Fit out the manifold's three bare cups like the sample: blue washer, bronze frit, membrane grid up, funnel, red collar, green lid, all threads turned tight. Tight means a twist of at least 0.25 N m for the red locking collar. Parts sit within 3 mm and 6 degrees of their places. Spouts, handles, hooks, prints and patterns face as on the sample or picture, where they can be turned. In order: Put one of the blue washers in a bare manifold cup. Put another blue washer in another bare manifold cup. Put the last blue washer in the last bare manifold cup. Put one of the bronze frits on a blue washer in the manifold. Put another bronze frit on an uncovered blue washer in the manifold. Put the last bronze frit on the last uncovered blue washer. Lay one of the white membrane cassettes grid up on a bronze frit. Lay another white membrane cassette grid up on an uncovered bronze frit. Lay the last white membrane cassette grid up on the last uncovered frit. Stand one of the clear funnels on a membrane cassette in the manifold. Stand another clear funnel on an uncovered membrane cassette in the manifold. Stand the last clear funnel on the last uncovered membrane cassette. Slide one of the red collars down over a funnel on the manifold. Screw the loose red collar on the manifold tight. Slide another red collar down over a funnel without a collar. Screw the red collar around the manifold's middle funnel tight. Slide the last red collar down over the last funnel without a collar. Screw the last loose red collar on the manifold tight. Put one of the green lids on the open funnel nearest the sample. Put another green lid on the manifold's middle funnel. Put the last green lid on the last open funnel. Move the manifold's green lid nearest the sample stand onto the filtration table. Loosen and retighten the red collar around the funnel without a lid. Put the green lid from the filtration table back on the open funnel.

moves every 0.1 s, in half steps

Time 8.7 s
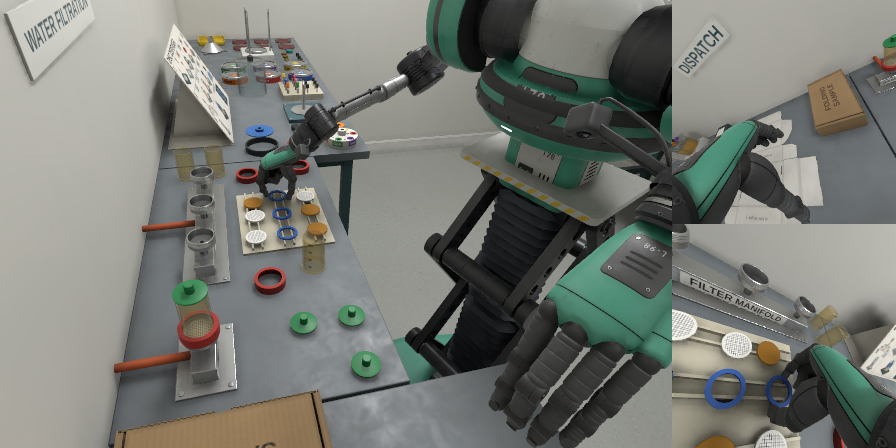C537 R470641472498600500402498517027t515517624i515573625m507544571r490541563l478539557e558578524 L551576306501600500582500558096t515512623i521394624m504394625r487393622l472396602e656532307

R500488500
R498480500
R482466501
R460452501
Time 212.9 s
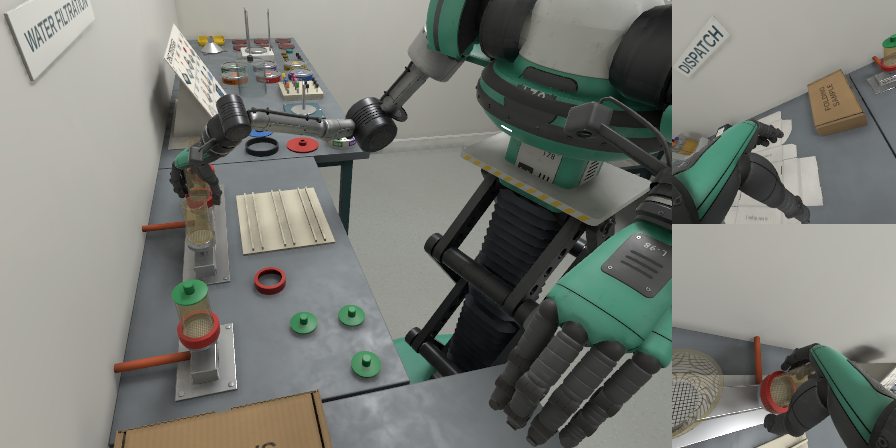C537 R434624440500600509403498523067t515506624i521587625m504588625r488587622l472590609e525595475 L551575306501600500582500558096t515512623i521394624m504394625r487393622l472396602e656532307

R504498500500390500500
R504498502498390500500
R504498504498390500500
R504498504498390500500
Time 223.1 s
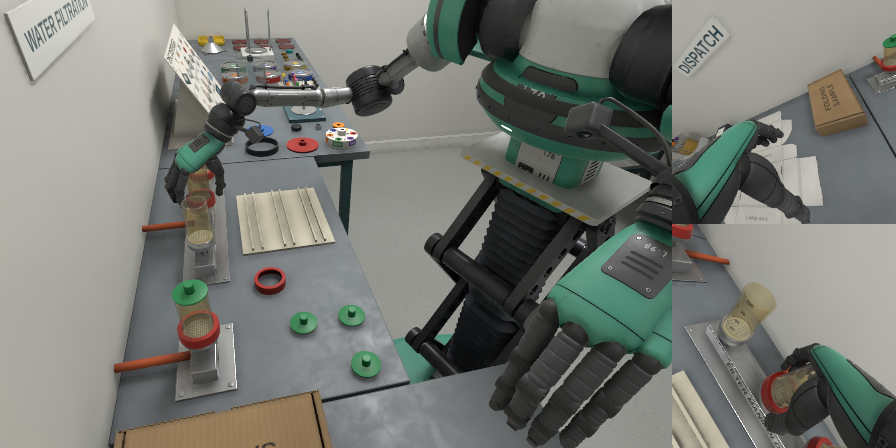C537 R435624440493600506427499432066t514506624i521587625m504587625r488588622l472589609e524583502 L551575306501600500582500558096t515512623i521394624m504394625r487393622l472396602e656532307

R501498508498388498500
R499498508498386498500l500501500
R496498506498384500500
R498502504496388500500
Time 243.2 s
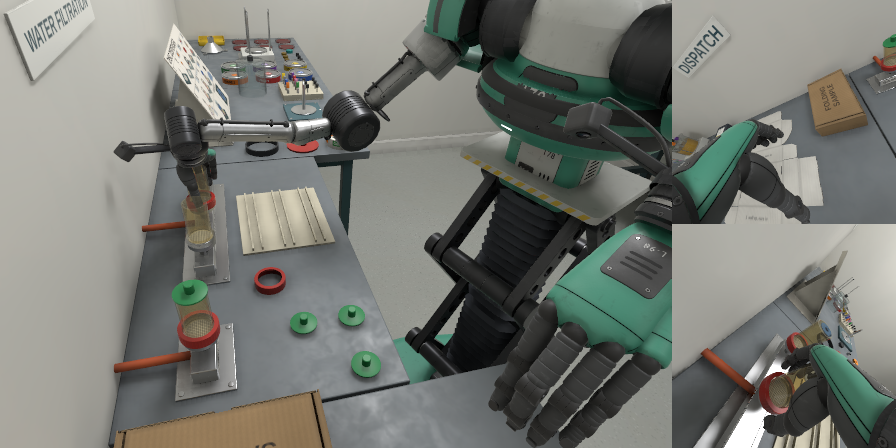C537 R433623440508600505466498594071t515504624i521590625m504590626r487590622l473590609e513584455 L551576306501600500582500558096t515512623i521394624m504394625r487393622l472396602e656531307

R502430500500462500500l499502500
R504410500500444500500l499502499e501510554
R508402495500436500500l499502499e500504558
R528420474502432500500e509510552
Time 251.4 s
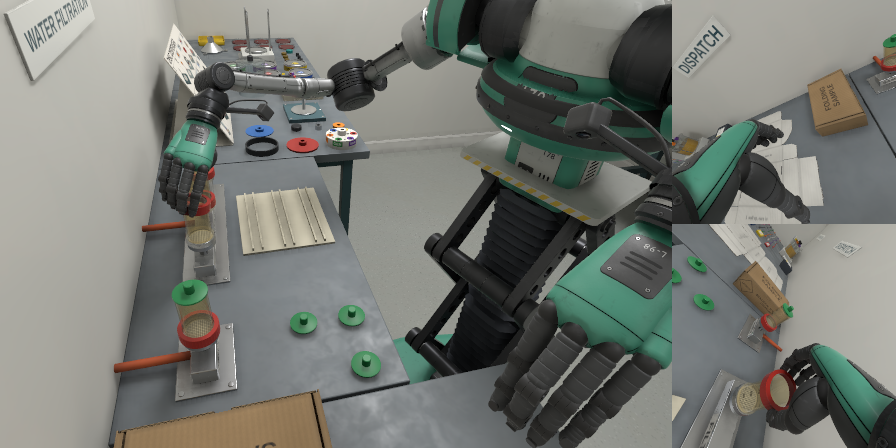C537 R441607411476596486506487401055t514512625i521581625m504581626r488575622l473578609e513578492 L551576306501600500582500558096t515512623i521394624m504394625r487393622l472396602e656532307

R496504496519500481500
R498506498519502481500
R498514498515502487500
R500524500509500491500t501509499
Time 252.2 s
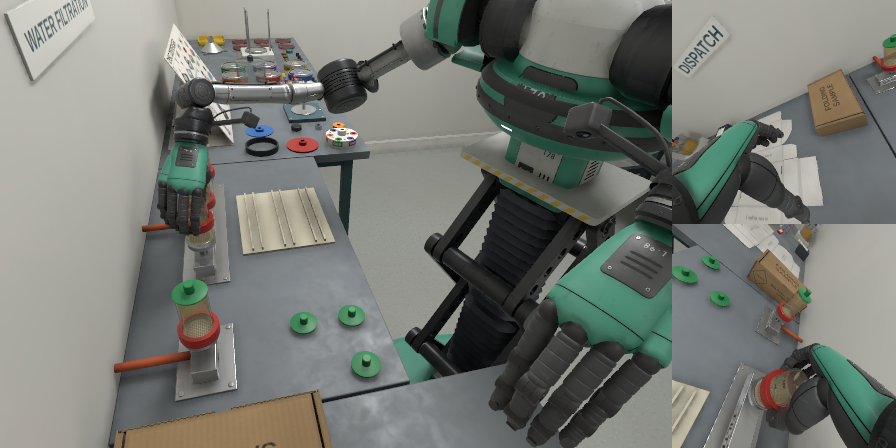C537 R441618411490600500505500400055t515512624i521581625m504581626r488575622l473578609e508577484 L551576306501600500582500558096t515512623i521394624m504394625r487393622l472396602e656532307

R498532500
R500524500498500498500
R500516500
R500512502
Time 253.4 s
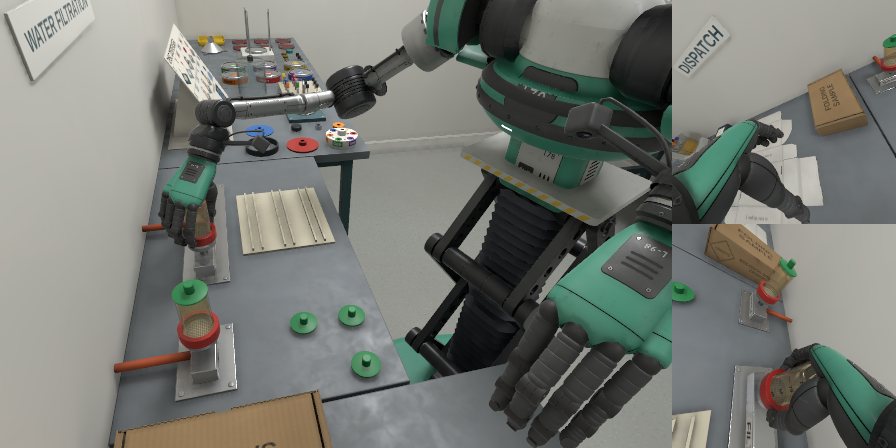C537 R442624410492600502462499408054t515512624i521581625m504581625r488575622l473577609e513581488 L551576306501600500582500558096t515512623i521394624m504394625r487393622l472396602e656532307

R500502494500614502500l500499500
R498502494500616502500
R498500494500616502500
R496500494500616502500
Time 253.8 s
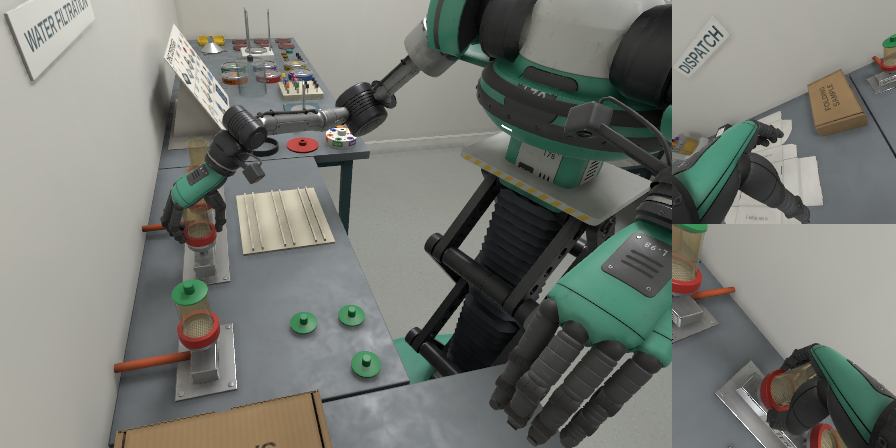C537 R442624410495600508407498462054t514512624i521581625m504580625r488574622l473577609e519589483 L551575306501600500582500558096t515512623i521394624m504394625r487393622l472396602e656532307

R494500494500616502500
R494500496500616502500
R494498496500616502500t503516499i500493500
R494498498500616502500
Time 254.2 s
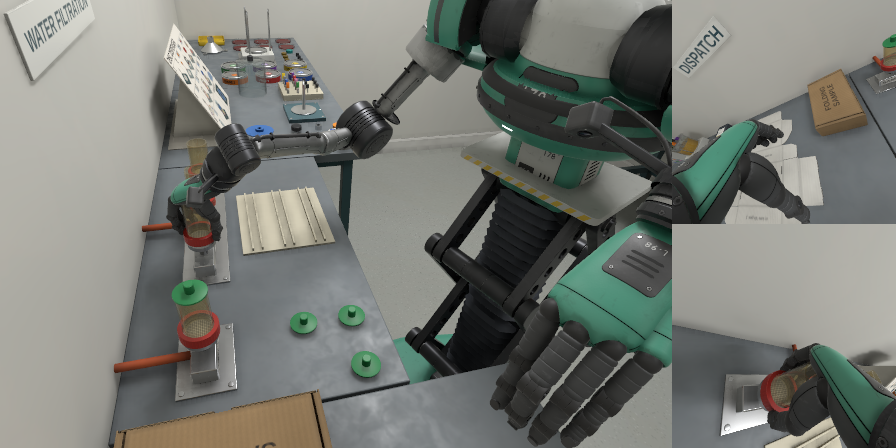C537 R441624410502600509408498540054t512511624i521580625m504580625r488574622l473577609e520592461 L551575306501600500582500558096t515512623i521394624m504394625r487393622l472396602e656532307

R494498498500616502500
R492498501500616500500t506516499i500494500
R494498500502608500500
R496498498502572502500
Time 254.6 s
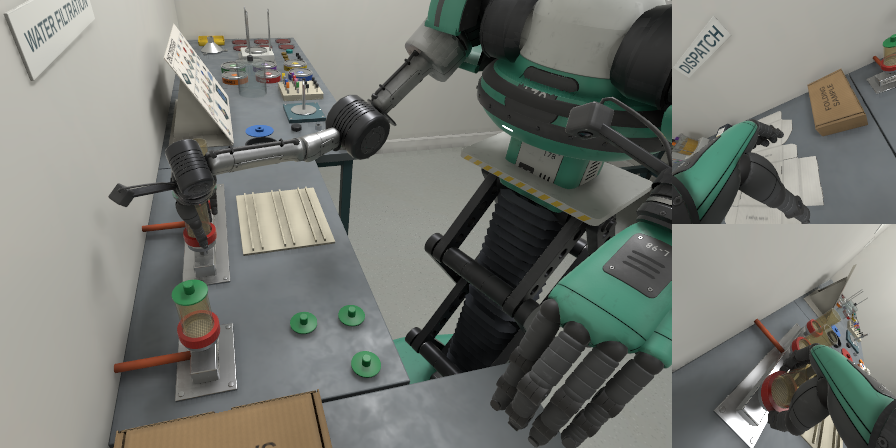C537 R441624410508600506461498592054t513512624i521580626m504580626r488574622l473577609e515581439 L551575306501600500582500558096t515512623i521394624m504394625r487393622l472396602e656532307

Rt506515499i499495499
Rt505513499
hold
R496498498500500500500t504510499i500495499m500495499
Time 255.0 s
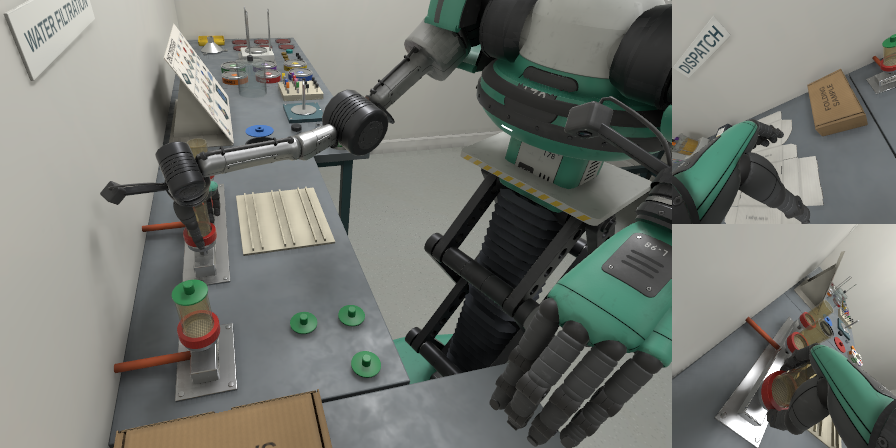C537 R441625410507600505466497594054t514512624i520581625m504581626r488574622l473577609e514577435 L551575306501600500582500558096t515512623i521394624m504394625r487393622l472396602e656532307

R496498498t501503500i500498500m500498500
R496498498500498500500t500499500i500501500m500501500r500501500l500501500
R498494498500494500500t500499500i500501500m500501500r500502500l500502500
R498492500500486500500t500498500i500502500m500502500r500502500l500503500
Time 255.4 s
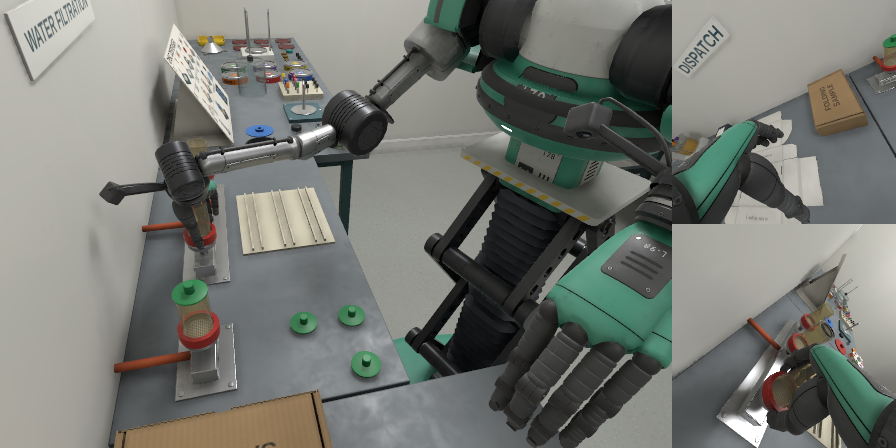C537 R441624410508600506464498593057t514511624i520582625m503583626r487576622l473578609e514577436 L551576306501600500582500558096t515512623i521394624m504394625r487393622l472396602e656532307

R500494500500450500500t500498500i500503500m500502500r500503500l500503500
R504498500500412500500t500494500i500506500m500505500r500507500l500507500e527568584
R508500499500392500500t501496500i500504500m501504500r500511500l501508500
R506500500500388500500
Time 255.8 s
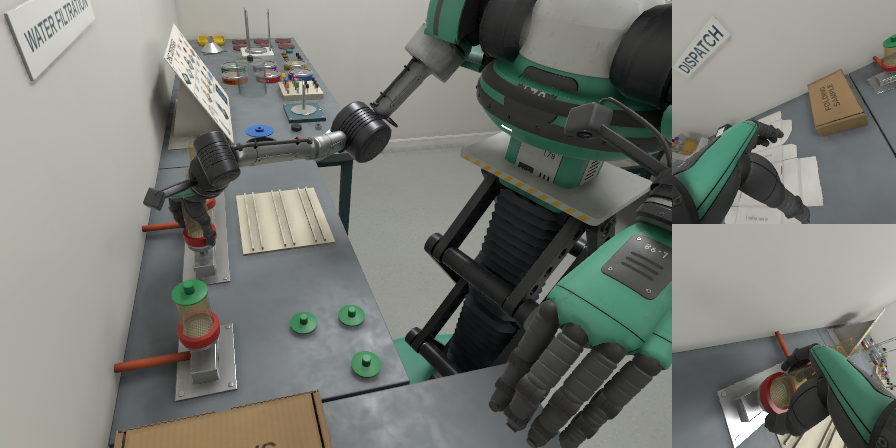C537 R441623410503600509418498557066t514506624i521587625m504587626r487585622l473587609e518588450 L551575306501600500582500558096t515512623i521394624m504394625r487393622l472396602e656531307

R506500500500388500500t501500500
R504500500500388500500l500501500
R504498500500388500500e505500614
R504498502498388498500l499501500
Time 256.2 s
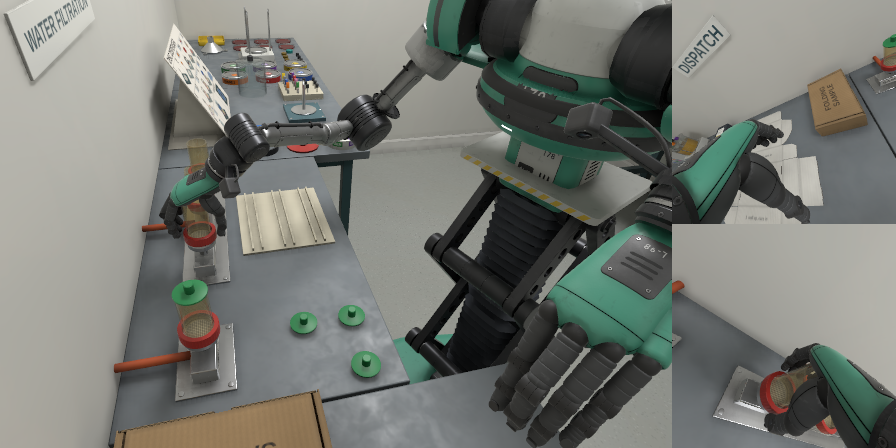C537 R442623410496599510402498482066t515506624i521587625m504587626r487588622l473588609e521592472 L551576306501600500582500558096t515512623i521394624m504394625r487393622l472396602e656531307

R504498504498388498500l499502500
R502498504498388498500
R500498506498388498500
R498498506498390498500
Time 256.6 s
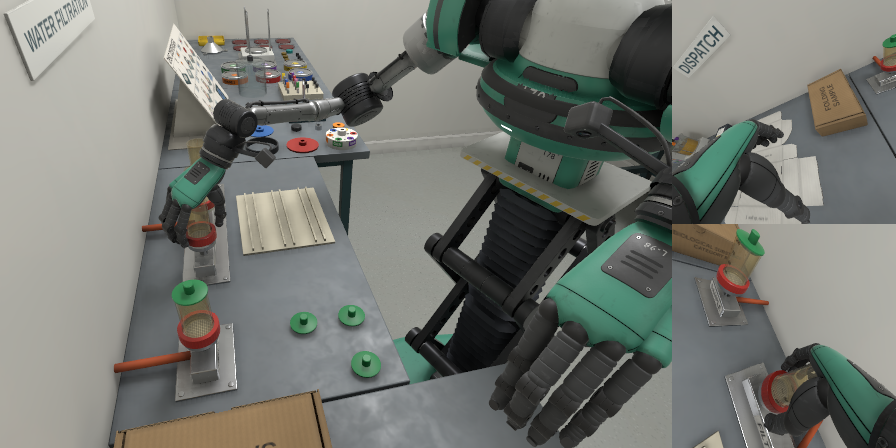C537 R443624410492600505444500417066t515506624i521587625m504587626r487588622l472590609e517585488 L551575306501600500582500558096t515512623i521394624m504394625r487393622l472396602e656532307

R496496506496390498500
R496496506496390498500
R496500506498388498500
R496502504498396498500
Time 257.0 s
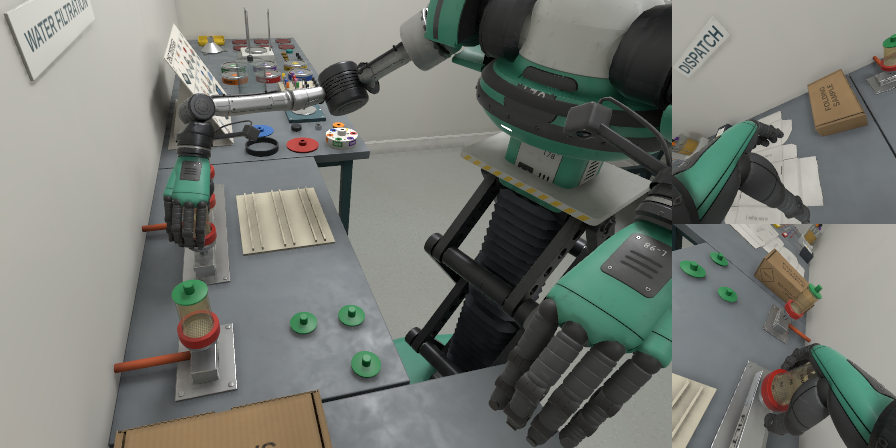C537 R442624411491600498517499402066t515506624i521587625m504587626r487588622l472590609e509578484 L551575306501600500582500558096t515512623i521394624m504394625r487393622l472396602e656532307

R496498500496432498500
R498496500498472498500
hold
R500498502
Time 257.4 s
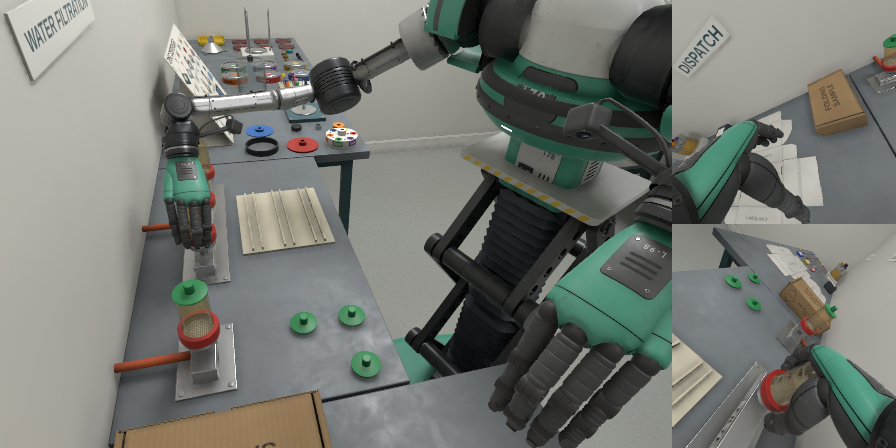C537 R442624411493600495538498407066t515506624i521587625m504587626r487588622l472590609e504574476 L551576306501600500582500558096t515512623i521394624m504394625r487393622l472396602e656532307

Rt500503500i500497500m500497500r500497500l500498500
Rt500505500i500495500m500495500r500495500l500495500
Rt500505500l500495500
R500500500500502500500t500505500i501495500m500495500r500495500l500495500
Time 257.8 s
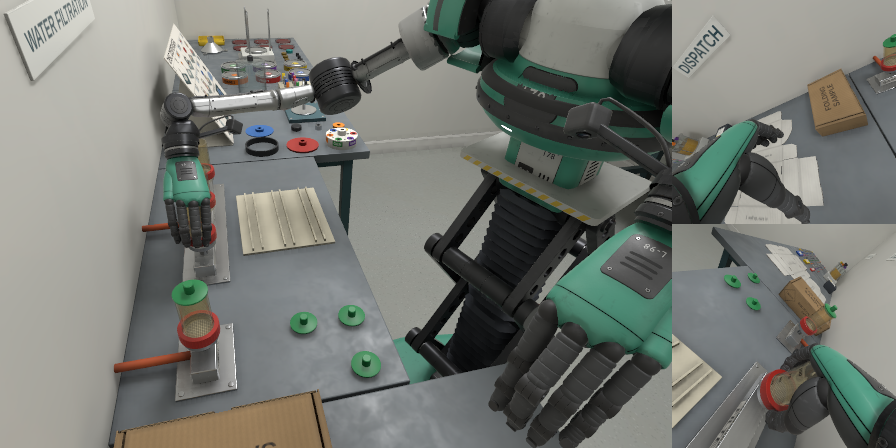C537 R442624411493600495537498407058t515511624i521583625m504583626r487583622l472585609e504574476 L551576306501600500582500558096t515512623i521394624m504394625r487393622l472396602e656532307

R500500500500504500500t500504500i501500500m500495499r500495500l500496500
R500500502500506500500t500499500i500501500m500499499
R500500502500516500500t500505500i499497500m500499499r500496500l500497500
R500500500500552502500t501510499i499494499m500497499
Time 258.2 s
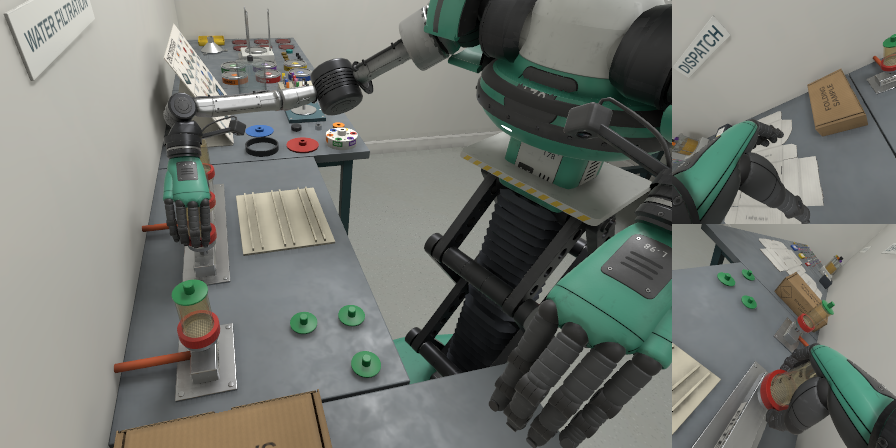C537 R442624411493600496529498404056t515512624i521583625m504583625r487578622l472580609e505575477 L551576306501600500582500558096t515512623i521394624m504394625r487393622l472396602e656532307

R502502498502590502500t501515498i500492499m500495499l500498500
R502500498500608500500t501513499i500492500e552534565
R502500496498612500500t500513499i500490500m500493500r500499500l500498500
R500502494498612500500
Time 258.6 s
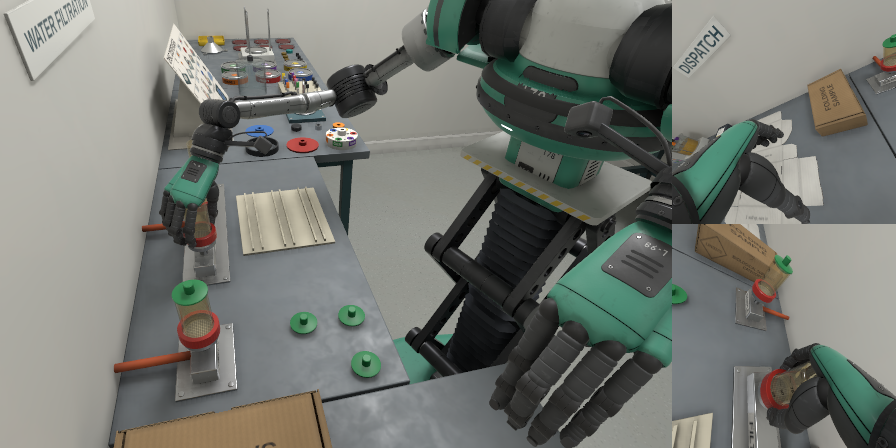C537 R442624411492600502456498410054t515514624i522582625m504582625r487576622l472578609e514581489 L551575306501600500582500558096t515512623i521394624m504394625r487393622l472396602e656531307

R500502494500610502500m500493499
R500502496500612502500t501514498e527546456
R498502496500616500500
R496502496500618500500
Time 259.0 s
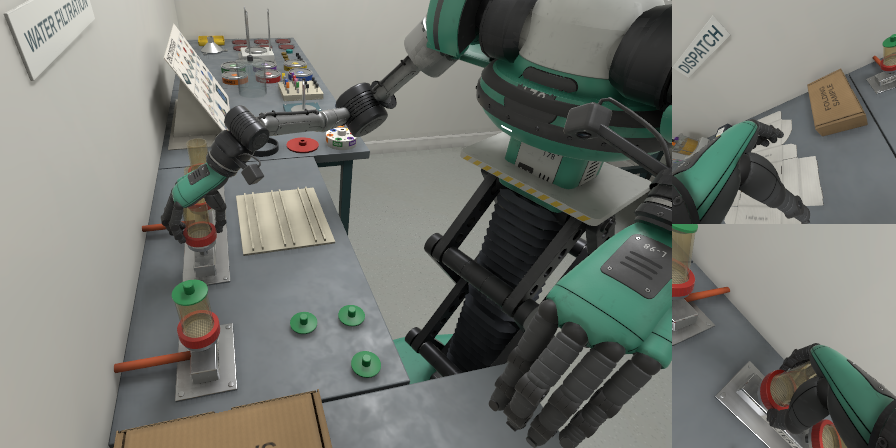C537 R442624410495600507405498467054t514513624i522581626m504581625r487576622l472578609e520589483 L551576306501600500582500558096t515512623i521394624m504394625r487393622l472396602e656532307

R496500498502618500500
R496500498502618500500
R494500500502618500500
R494500500502616500500t502515498i499493499m500496499
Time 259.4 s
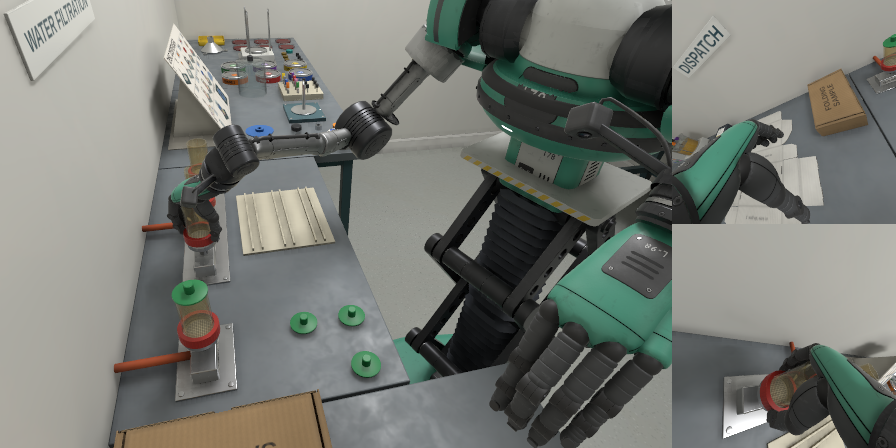C537 R441624410502600508411498546054t514512624i522580626m504580625r487576622l472578609e520592460 L551576306501600500582500558096t515512623i521394624m504394625r487393622l472396602e656532307

R496500500502614500500
R498498500502580500500
R500498500502536498500t504517499i499495500m501497500
R500498500502508498500
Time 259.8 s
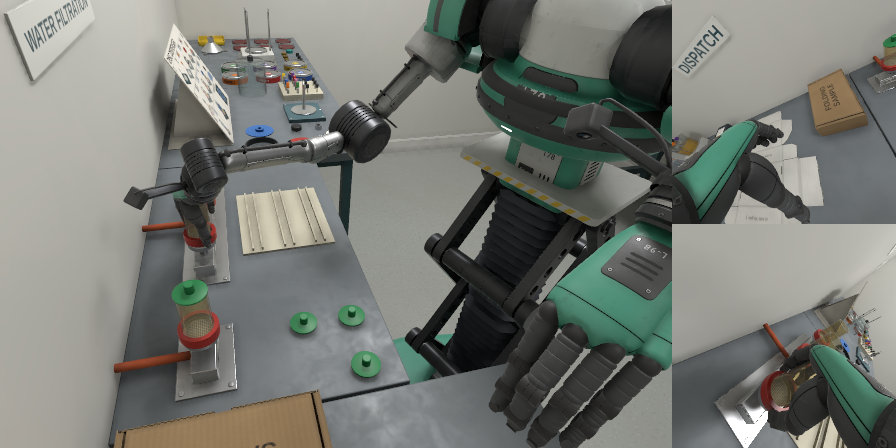C537 R441624410505600507441498581054t513512624i521580625m504581625r487576622l472578609e517585444 L551576306501600500582500558096t515512623i521394624m504394625r487393622l472396602e656532307

hold
hold
Rt503514498
R498498500500498498500t501506500i500498500m500498500
R498496500500494498500t500499500i500501500m500501500
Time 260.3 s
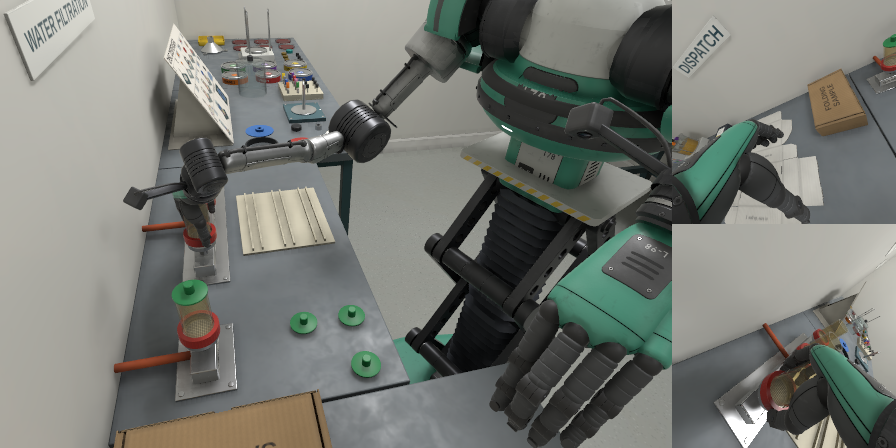C537 R441624410505600507441497581054t514512624i521581626m504581625r487576622l472578609e517585444 L551576306501600500582500558096t515512623i521394624m504394625r487393622l472396602e656532307

R500494500500484498500t500499500r500501500l500501500
R502496498500448498500t500499500i500502500m500502500r500503500l500503500e507524554
R504498498502408498500t500499500i500503500m500503500r500504500l500504500
R508500499502386500500t500496500i500505500m500505500r500506500l500506500
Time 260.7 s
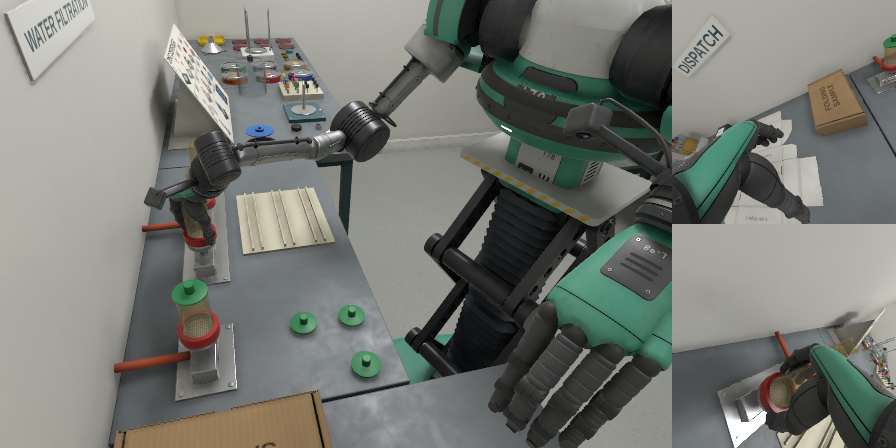C537 R441623410503600509418498557059t514509625i521583626m504583625r487579622l472580609e518589453 L551576306501600500582500558096t515512623i521394624m504394625r487393622l472396602e656532307

R508500501500382500500t500496500r500510500l500509500
R508502501500382498500i500503500r500508500l501506500
R506500500500382498500t501500500l501502500e501486612
R504500500500382498500l500501500
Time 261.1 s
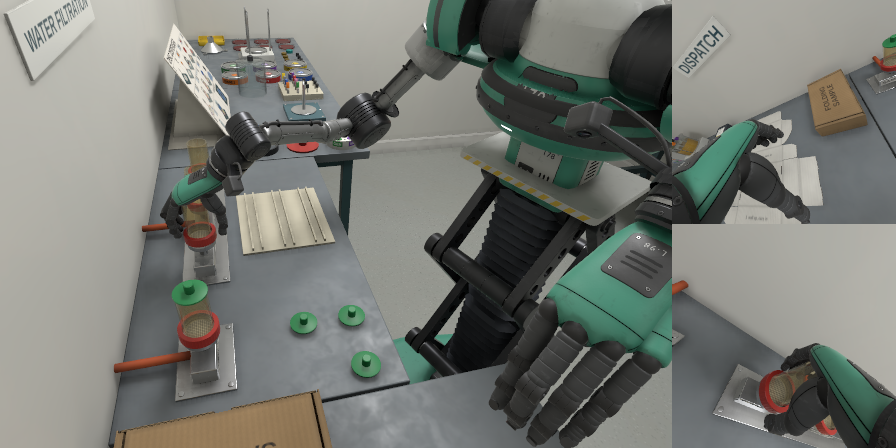C537 R442624410496600509402498479067t515505625i521587626m504587625r487588622l473588609e520591476 L551575306501600500582500558096t515512623i521394624m504394625r487393622l472396602e656532307

R504500502500382498500
R504500504498384498500
R502498506498384498500
R500498506498386498500
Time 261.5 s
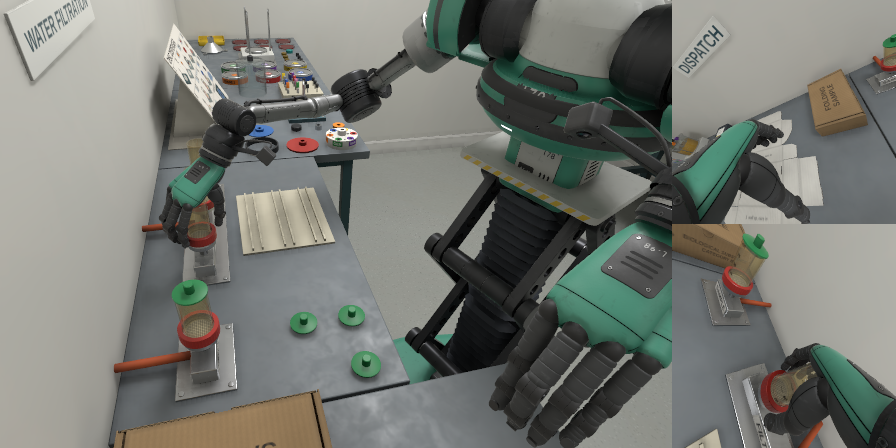C537 R443624410491600504448499415066t515506625i521587626m504587625r487588622l472590609e516583490 L551575306501600500582500558096t515512623i521394624m504394625r487393622l472396602e656532307

R498498504498388498500
R496500504498386498500
R496502502498388498500
R498500500498424498500
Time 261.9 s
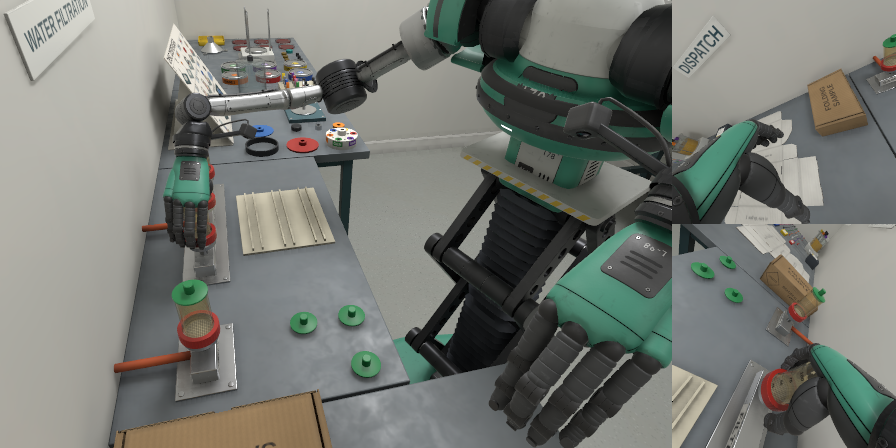C537 R442624411491600497523499403066t515506625i521587626m504587625r487588622l472590609e506576481 L551576306501600500582500558096t515512623i521394624m504394625r487393622l472396602e656532307

R500498498498466498500
hold
hold
hold
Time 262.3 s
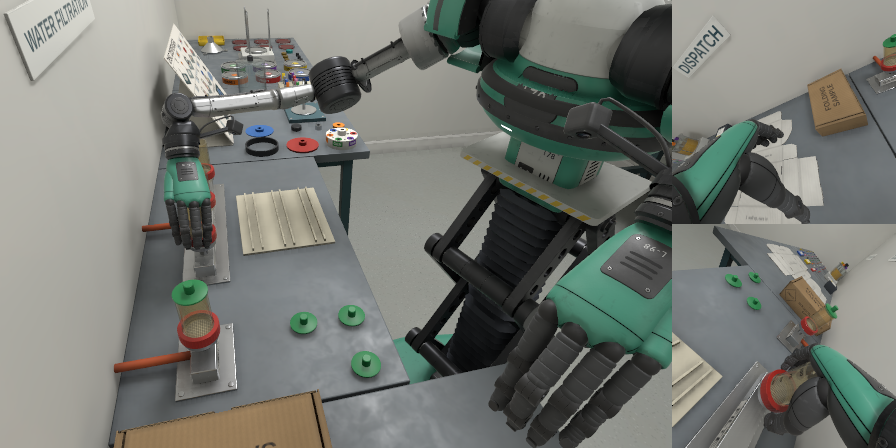C537 R442624411493600495538498407066t515506625i521587626m504587625r487588622l472590609e504574476 L551576306501600500582500558096t515512623i521394624m504394625r487393622l472396602e656532307

hold
Rt500505500i500497500m500495500r500495500l500496500
R500500500500502500500i500491500
Ri500496500m500495500r500495500l500496500
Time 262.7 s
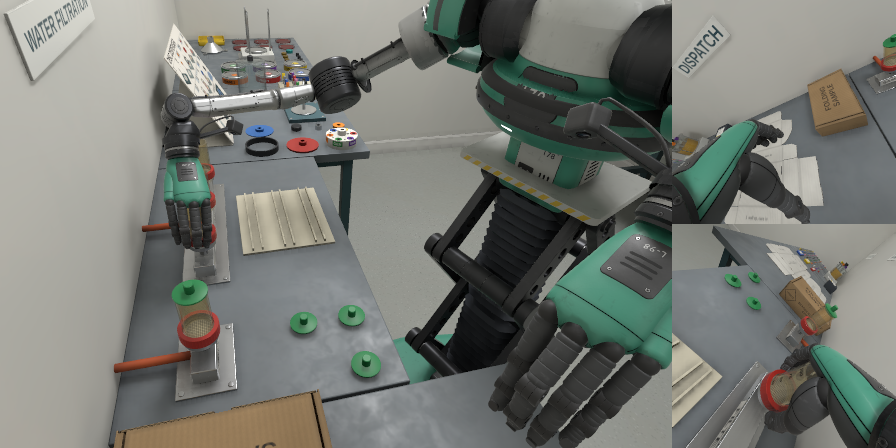C537 R442624411493600495537498407059t515509625i521584626m504583626r487584622l472586609e504574476 L551576306501600500582500558096t515512623i521394624m504394625r487393622l472396602e656532307

R502498502500504500500t500504500i500496500m500495500r500495500l500496500
R500498502500506500500t500504500i500501500l500496500
R500500500500516500500t500499500m500499500r500496500l500497500
R500500500500552500500t500504499i500497499m500498499r500497500l500497500
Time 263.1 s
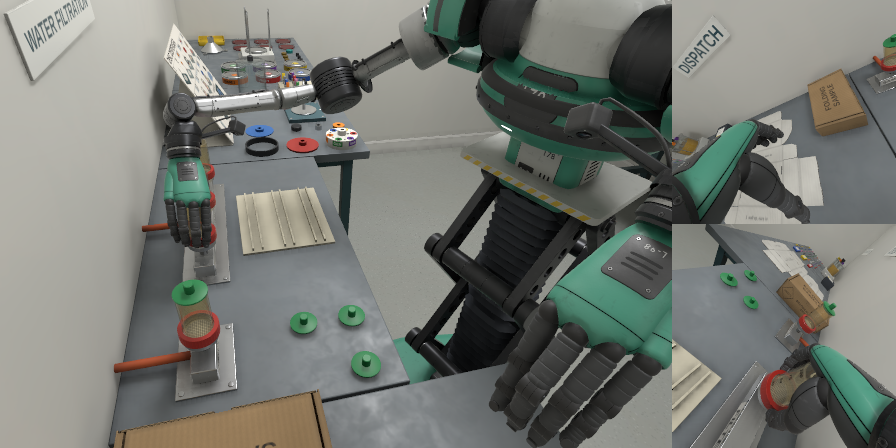C537 R442624411492600495532498405057t515511625i521583626m504582626r487579622l472581609e505575478 L551576306501600500582500558096t515512623i521394624m504394625r487393622l472396602e656531307

R502502498500590500500t500510499i500494499m500496499
R502500498500608500500t501514499i500493500m500495499e548532567
R502500496500612502500i499493500m500494499
R502500496500612502500t502513499i499490500m500492499r500497500l500498500
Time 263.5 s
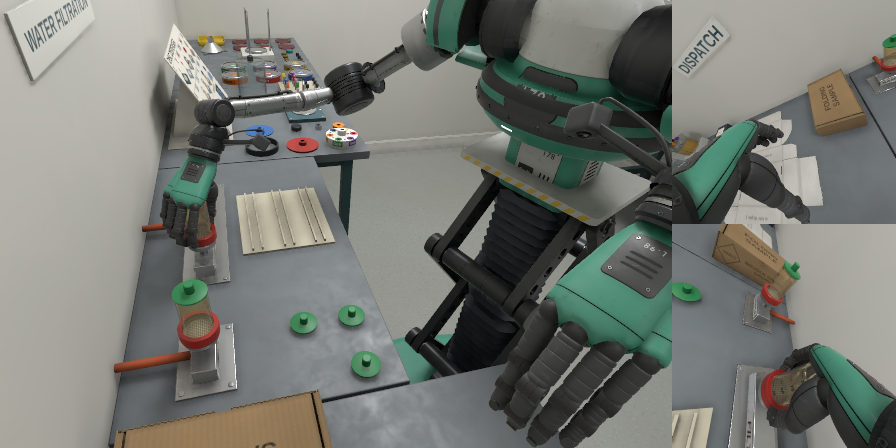C537 R442624411492600502465499406054t515514624i521582626m504582625r487578622l472579609e513580490 L551576306501600500582500558096t515512623i521394624m504394625r487393622l472396602e656532307

R500500494498612502500i499490499
R498500496498612502500e529546456
R498500496500616502500
R496500498500618502500
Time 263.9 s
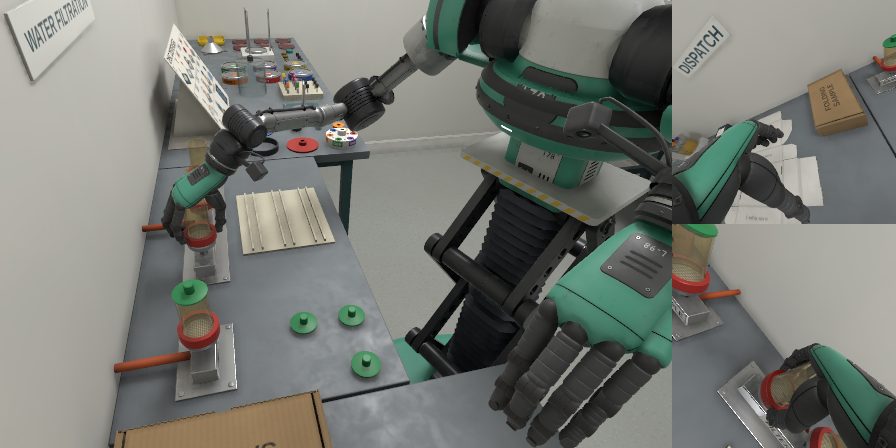C537 R442624410495600507409498458053t515513624i521581626m504581626r487575622l472577609e519588483 L551575306501600500582500558096t515512623i521394624m504394625r487393622l472396602e656532307

R496500498502618502500
R496500498502618500500
R494500500502618500500
R494498500502618502500e478470381
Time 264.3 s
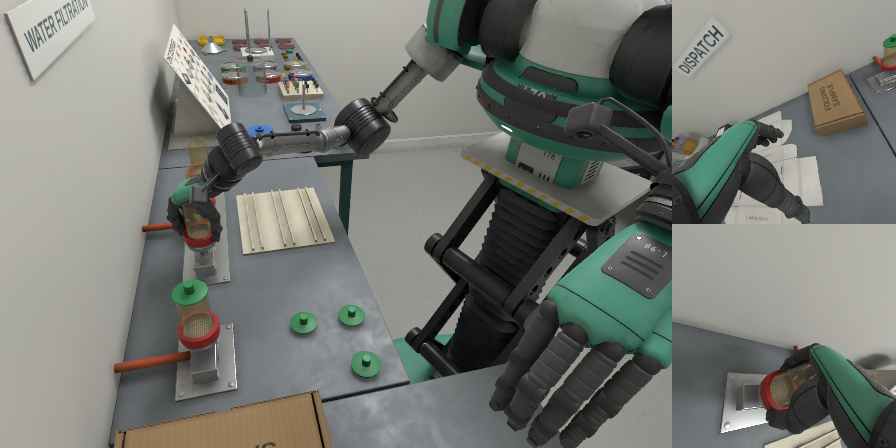C537 R441625410502600508407499537053t515512625i521580625m504580625r487575622l472577609e519591461 L551576306501600500582500558096t515512623i521394624m504394625r487393622l472396602e656532307

R496498502502614502500t501515498i500493499m501495499
R498498500502580502500
R500498500502536500500
hold
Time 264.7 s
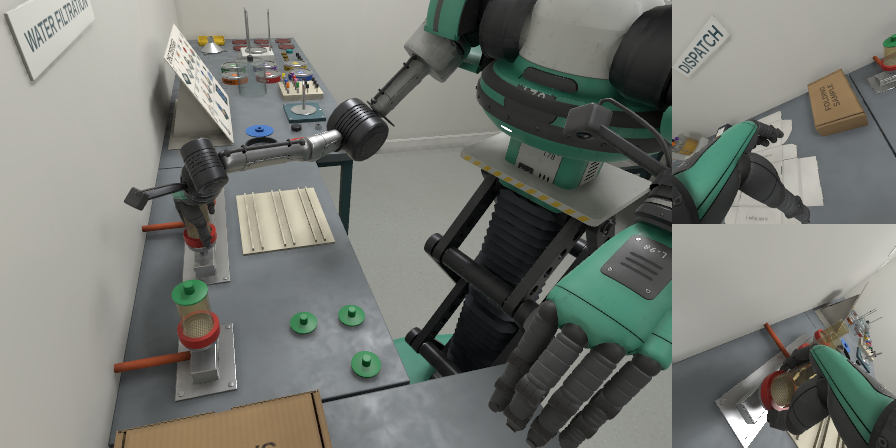C537 R441625410506600507441498581054t514512624i521580625m504581626r487575622l472577609e516584445 L551576306501600500582500558096t515512623i521394624m504394625r487393622l472396602e656532307

hold
Rt502509500i499496500m500497500
R500498500502498500500t500501500i500499500m500499500
R500496500502496500500t500499500i500501500m500501500r500501500l500501500
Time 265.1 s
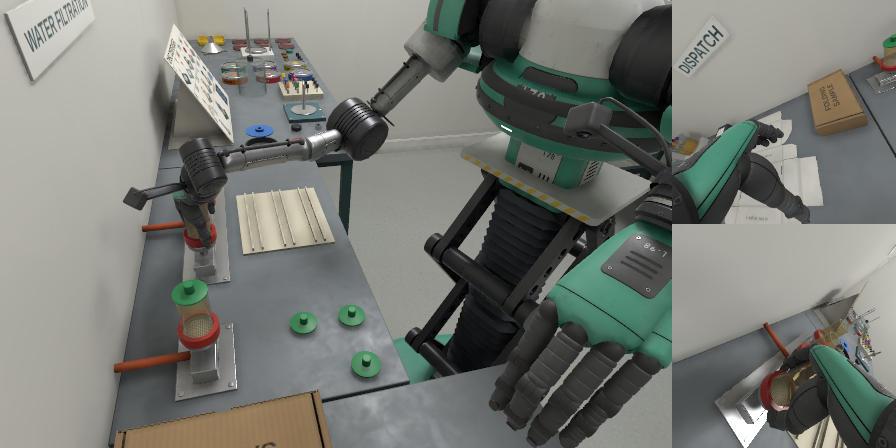C537 R441625410506600507441498580055t514512624i521581625m504581626r487575622l472577609e516584445 L551576306501600500582500558096t515512623i521394624m504394625r487393622l472396602e656532307

R500494500500484500500t500499500i500501500m500501500r500502500l500502500
R502494498500448500500t500499500i500502500m500502500r500503500l500503500
R504498498500410500500t500498500i500503500m500503500r500503500l500503500
R506500502500388500500t500495500i500505500m500505500r500509500l500509500e520536617
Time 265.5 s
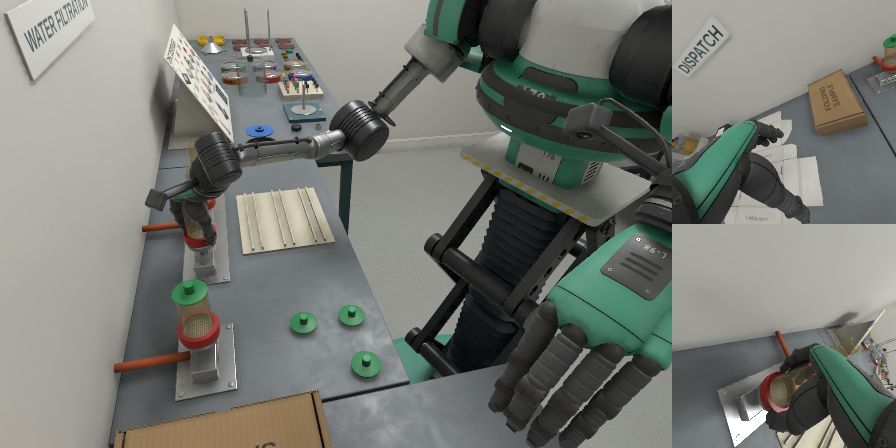C537 R441624410503600509418498557059t514509624i522583625m504584626r487578622l472580609e518589454 L551576306501600500582500558096t515512623i521394624m504394625r487393622l472396602e656532307

R506500502500382500500r500511500l500509500
R506500502500382500500t501498500
R506500500500384498500l501502499
R504498502500384498500r500501500
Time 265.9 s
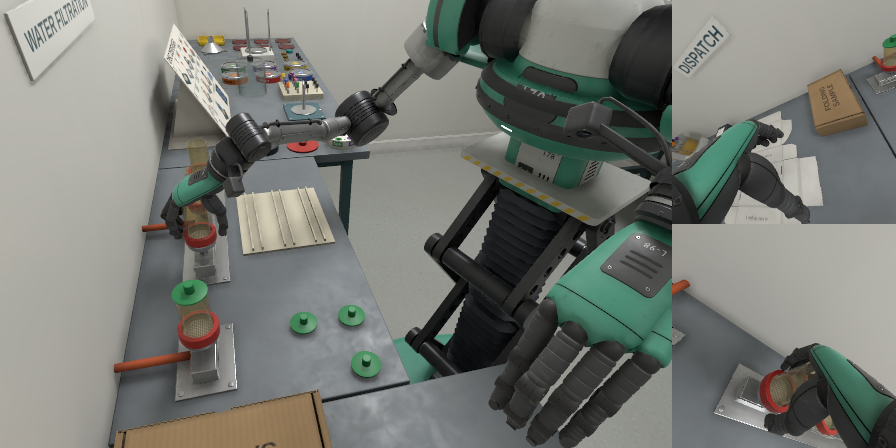C537 R442624410496599509402498479066t515506624i521587625m504587626r487588622l472589609e520591477 L551575306501600500582500558096t515512623i521394624m504394625r487393622l472396602e656532307

R502498502498384498500l500501500
R502498506498386498500
R500498506498388498500
R498498506498390498500
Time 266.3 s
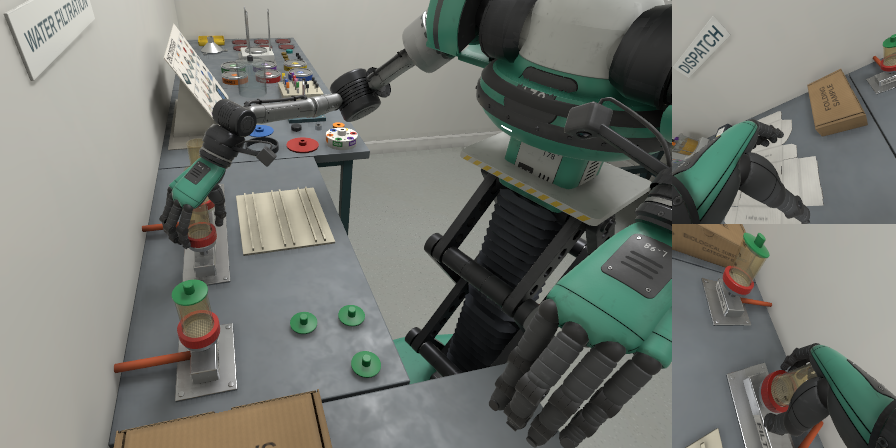C537 R443624410491600505447500415066t515506624i521587625m504587626r487588622l472590609e515582490 L551575306501600500582500558096t515512623i521394624m504394625r487393622l472396602e656532307

R496496506496390498500
R496498504496388498500
R496502504498388498500
R498502502498420498500
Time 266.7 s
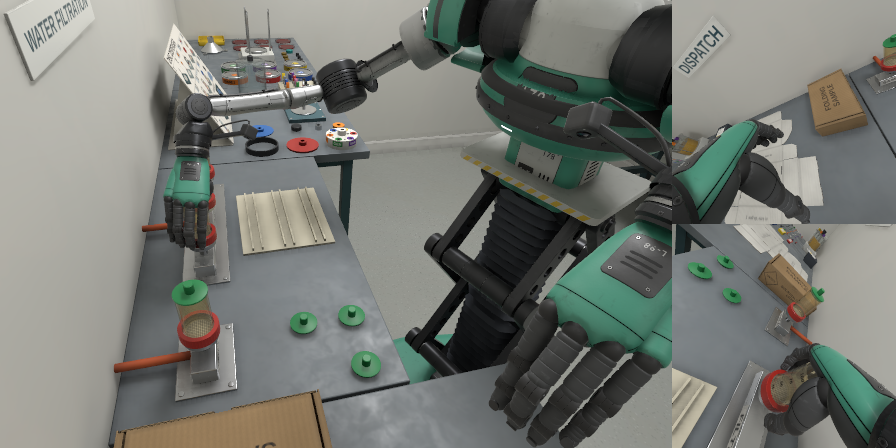C537 R442624411491600497522499402066t515506624i521587625m504587626r487588622l472590609e506576481 L551575306501600500582500558096t515512623i521394624m504394625r487393622l472396602e656532307

R500498500498464498500
hold
hold
hold
